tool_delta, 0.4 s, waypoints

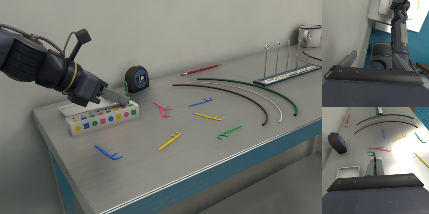R -104 244 642, 70 57 43, 52 0 -85, 5. L -461 -87 538, 13 99 11, 65 0 -76, 110. Camera 1089, -2 39 92, 100 6 0

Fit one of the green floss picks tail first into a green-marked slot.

R499500500500500500511 L500500500500500500500
